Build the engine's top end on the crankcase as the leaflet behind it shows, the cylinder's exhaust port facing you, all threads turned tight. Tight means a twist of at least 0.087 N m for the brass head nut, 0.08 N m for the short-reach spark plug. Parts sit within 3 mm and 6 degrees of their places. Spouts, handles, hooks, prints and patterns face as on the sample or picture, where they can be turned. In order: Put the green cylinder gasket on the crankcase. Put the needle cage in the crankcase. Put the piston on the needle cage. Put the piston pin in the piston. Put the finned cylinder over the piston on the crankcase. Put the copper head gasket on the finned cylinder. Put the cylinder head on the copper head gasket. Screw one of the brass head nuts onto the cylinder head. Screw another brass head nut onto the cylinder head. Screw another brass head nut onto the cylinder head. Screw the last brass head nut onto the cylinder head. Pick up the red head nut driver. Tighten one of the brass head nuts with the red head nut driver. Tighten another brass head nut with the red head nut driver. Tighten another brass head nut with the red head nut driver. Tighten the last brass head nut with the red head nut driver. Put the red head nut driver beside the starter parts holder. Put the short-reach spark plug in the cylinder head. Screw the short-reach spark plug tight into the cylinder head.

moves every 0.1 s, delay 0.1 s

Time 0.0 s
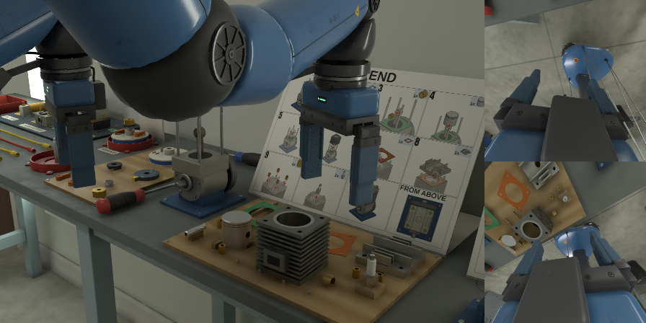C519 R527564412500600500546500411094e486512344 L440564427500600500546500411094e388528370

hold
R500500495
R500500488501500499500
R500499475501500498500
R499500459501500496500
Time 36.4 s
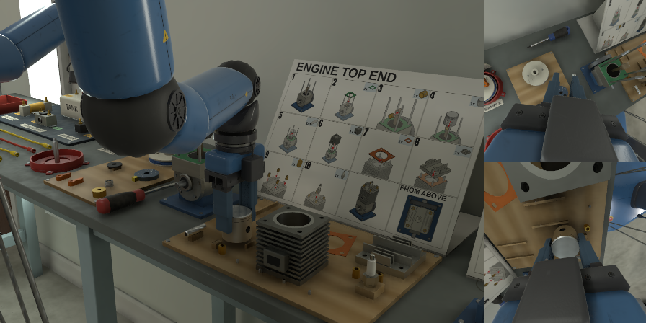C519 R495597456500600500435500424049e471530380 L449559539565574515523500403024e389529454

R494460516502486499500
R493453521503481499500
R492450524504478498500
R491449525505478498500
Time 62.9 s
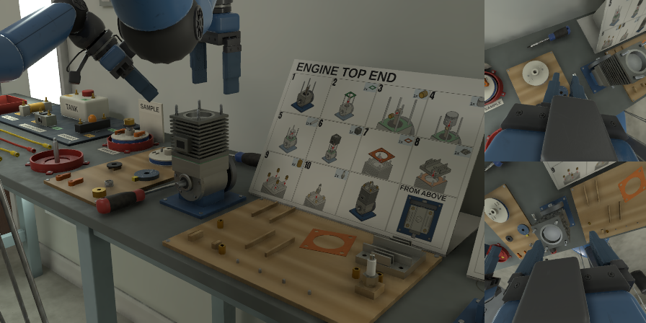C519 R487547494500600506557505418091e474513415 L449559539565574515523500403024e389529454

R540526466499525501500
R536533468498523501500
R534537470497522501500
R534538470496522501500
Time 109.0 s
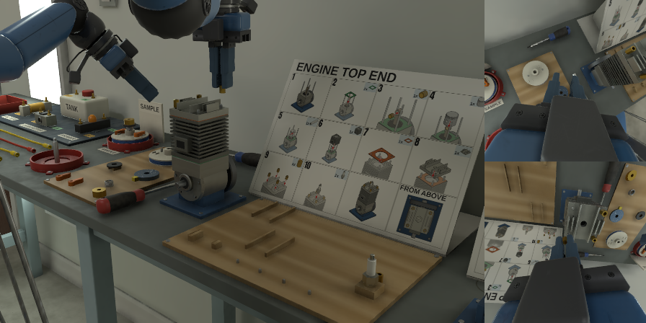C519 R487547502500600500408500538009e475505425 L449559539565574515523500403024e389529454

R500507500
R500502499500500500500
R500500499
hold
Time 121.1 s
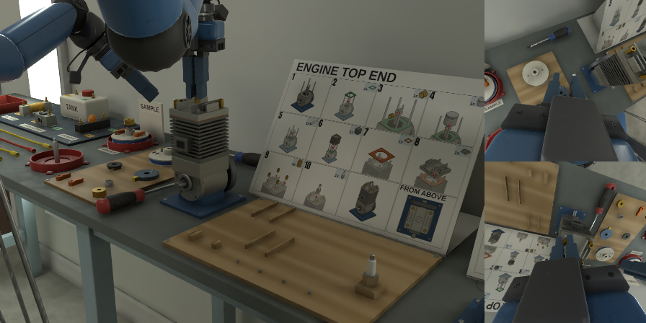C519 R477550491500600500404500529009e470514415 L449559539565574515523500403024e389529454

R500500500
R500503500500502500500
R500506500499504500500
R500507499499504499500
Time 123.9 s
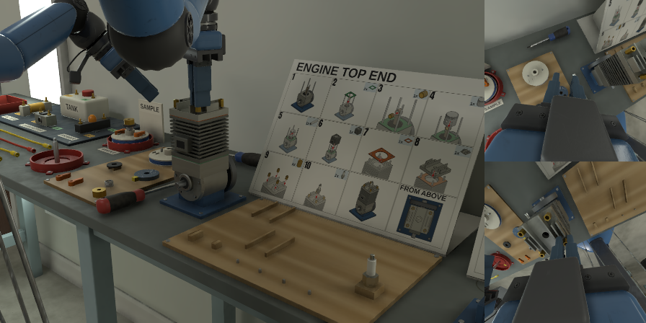C519 R478554493500600501539500408009e470514415 L449559539565574515523500403024e389529454

R499499497500555500500
R499499497500554500500
R498499497500554500500
R498499497500554500500
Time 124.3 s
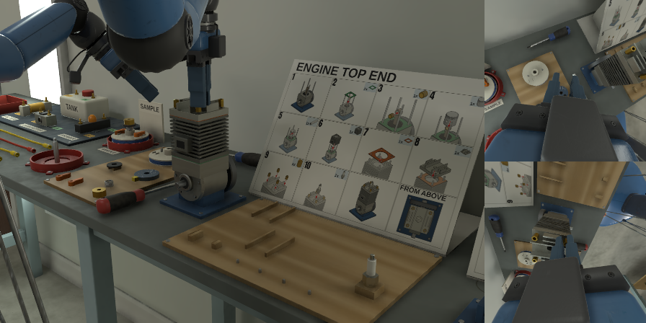C519 R478554492500600500458501409009e470514414 L449559539565574515523500403024e389529454

R498499498500554500500
R497499498500554500500
R497499498500551500500
R498499499500532500500
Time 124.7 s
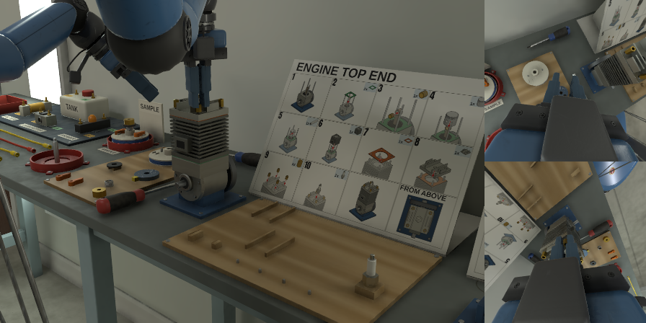C519 R478554491501600500405501469009e470515414 L450559539565574515523500403024e389529454

hold
R499499500
hold
R499499500500500500510 L500500499500499500516
L500504497498498502500
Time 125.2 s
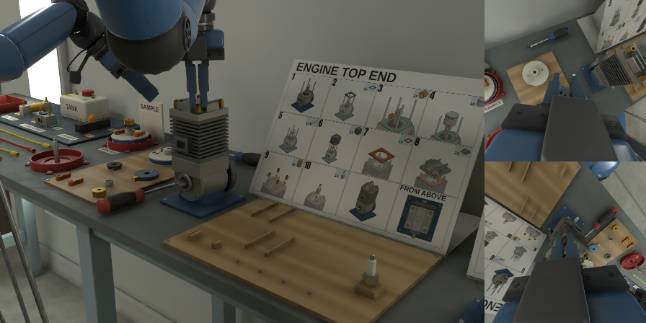C519 R477554491501600500401501487009e470515414 L449559539565574515523500403024e389529454

R499498500 L500510493494496505500
R499493499500497500500 L501519486489492511500
R499488499502492500540 L502528479486487516500
R499491497505479499540 L503533474484484519500
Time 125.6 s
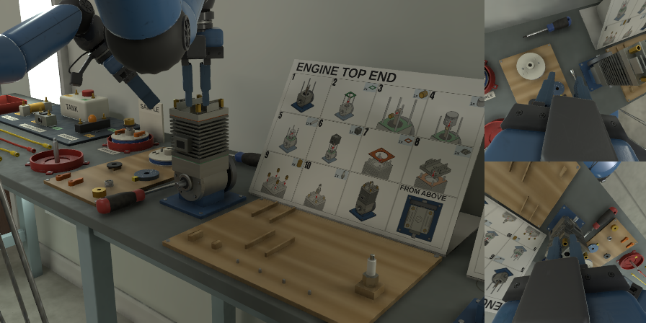C519 R477553491501600500401501485019e470515414 L450564535557581512530493405040e390529453

R498496494508464498532 L503535472484482522500
R496499494510456496500 L503534472486481523500
R495500494511455494500 L502532474488481522500
R495501494511455492500 L501527478490483518500
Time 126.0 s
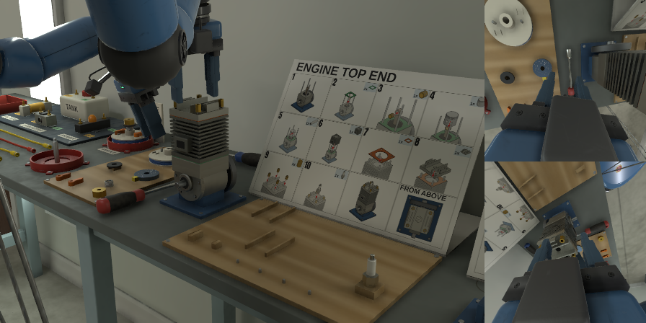C519 R476550490501600510414506449059e469519407 L451578525531595504554486417040e396528453

R495501494511455490500 L501521483493487514500
R495501494510455488500 L501514488496492510500
R496500494510455486500 L500508493498495507500
R496500493510456484500 L500503496499497503500
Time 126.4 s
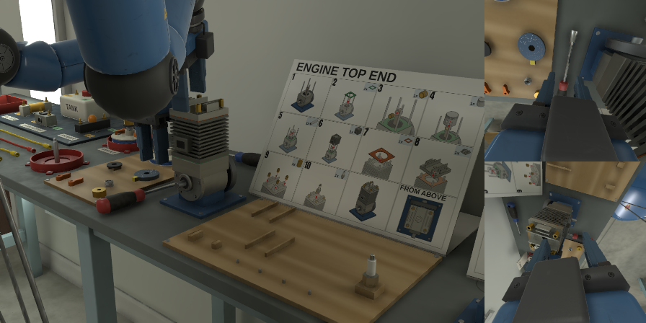C519 R474551487501596528468527409065e467525395 L452589516505600495574493433040e401527455

R496500493511458482500
R495500494511459480500
R495500493510459479500
R496500493510460477500
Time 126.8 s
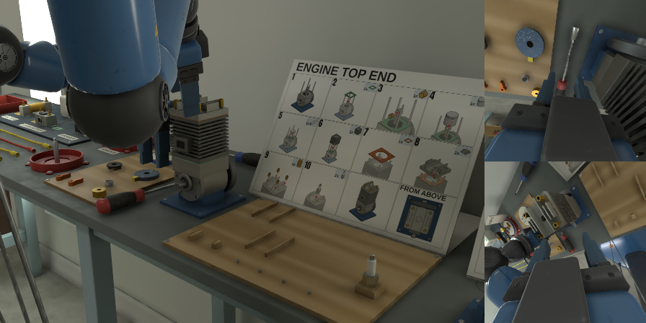C519 R472551484502589546546540421065e466529383 L452590515501600494577495436040e402526455

R496500494510461475500
R496500494510463473500
R496499494510466474500
R496499495507474479500
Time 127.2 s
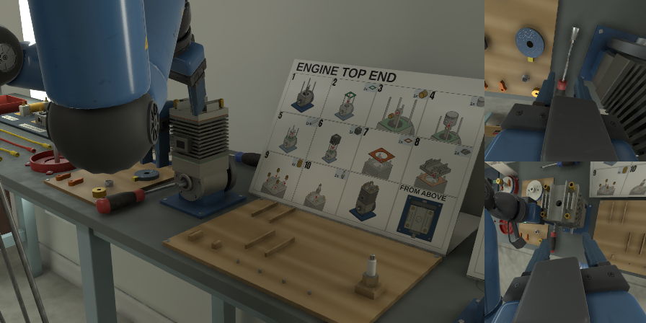C519 R470551481502580560592522469065e465532370 L452590515501600494577495436040e402526455

R498499496504483486500
R499500498502492493500
R500500500501498498500
hold
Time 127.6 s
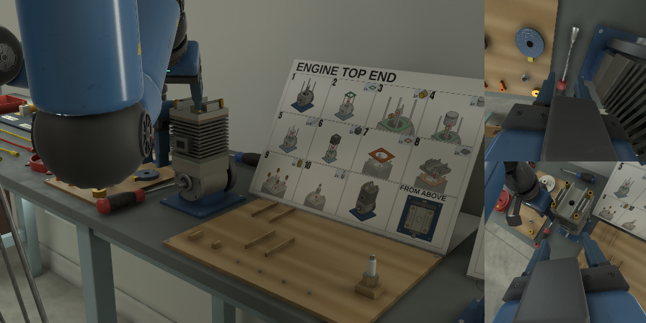C519 R469550479502574567600501497065e465532364 L452590515501600494577495436040e402526455

hold
L500505500500501500481
L501511499
L501518498499502500500
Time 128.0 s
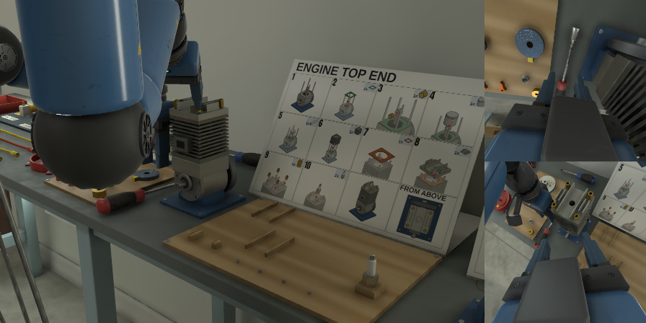C519 R469550479502574567600500497065e465532364 L452591515501600494576495435040e402526455

L502524498
L502523499500502500500
L501519499
L500514499
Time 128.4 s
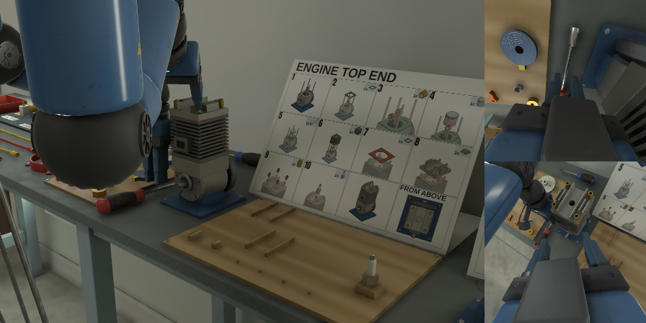C519 R469550479502574567600501497065e465532364 L452601514501600493574495433021e403526457

L500509499
L500504499
L500501500
hold
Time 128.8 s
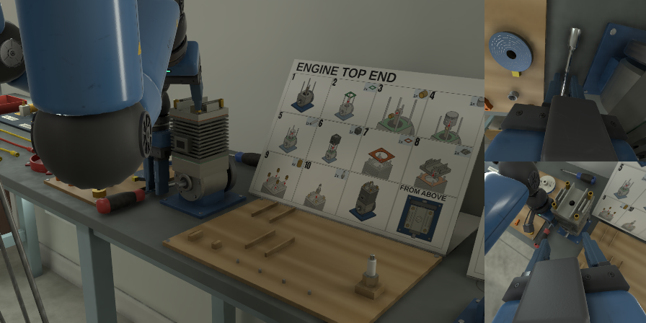C519 R469550479502574567600501497065e465532364 L453605514501600493574495433021e404525457

L499500500500500500479
hold
hold
hold
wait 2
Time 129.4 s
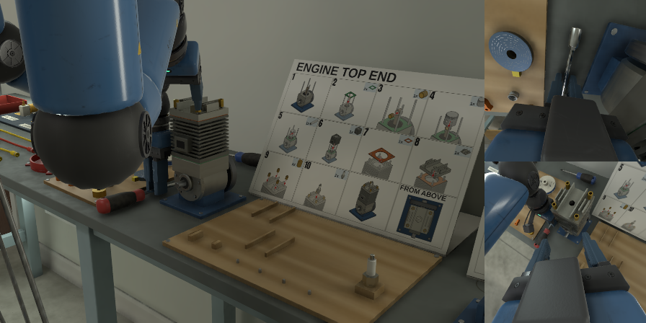C519 R469550479502574567600501497065e465532364 L452605514501600493574495433008e404525457

hold
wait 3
L500492501
L500484501499499500500
L498477503498494498500
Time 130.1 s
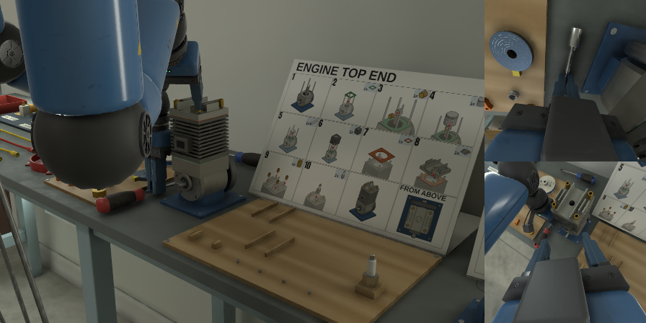C519 R469550479502574567600501497065e465532364 L452604514501600493574495433006e404525457

L496471504495488497500
L493466505490478495500
L491462508486468493500
L491461508485464492500
